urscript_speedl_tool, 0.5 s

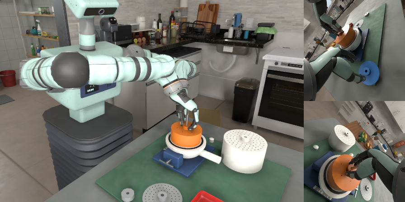R 117 360 635, 0 100 0, 77 0 -64, 18, tips 14 22 105, 21 51 106, 5 53 105. L 116 417 798, 0 100 0, -17 0 98, 52, tips 12 -7 105, 20 -72 106, 5 -71 105. Base. Camera 491, 0 40 92, 100 0 0

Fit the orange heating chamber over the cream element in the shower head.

speedl(in_tool([0.001, 0.000, 0.001, 0.00, 0.00, 0.02]), a=5) # right
rq_move(246) # right
set_thumb([-0.003, -0.014, 0.003]) # right
set_index([0.002, 0.008, 0.001]) # right
set_middle([0.000, 0.007, 0.002]) # right
speedl(in_tool([0.001, 0.003, 0.029, 0.00, 0.00, 0.00]), a=5) # left
rq_move(108) # left
set_thumb([0.000, -0.005, 0.000]) # left
set_index([0.000, 0.006, 0.000]) # left
set_middle([0.000, 0.008, 0.000]) # left
set_base([0.000, 0.000, 0.000])
